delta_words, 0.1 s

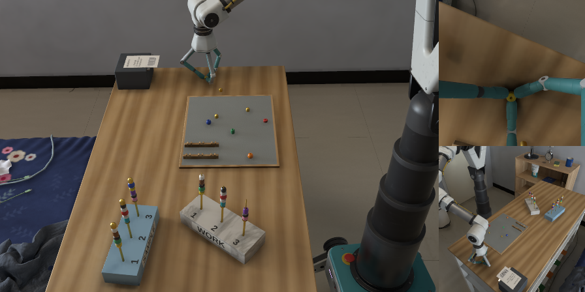R -78 950 1408, 0 100 0, 99 0 -17, 10, tips 0 -12 167, 9 5 167, -10 6 167. Base. Camera 1729, -2 66 75, 100 4 0

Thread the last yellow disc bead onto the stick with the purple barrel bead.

R right 2 up 14 near 16 close 10t500501500i497499499m503498499
